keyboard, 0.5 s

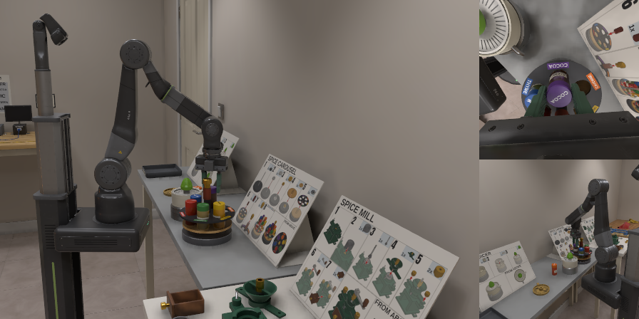R -94 480 1602, -1 100 0, 98 1 -19, 40. Camera 641, 0 22 97, 100 -2 0

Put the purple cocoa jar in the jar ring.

> f26 x10
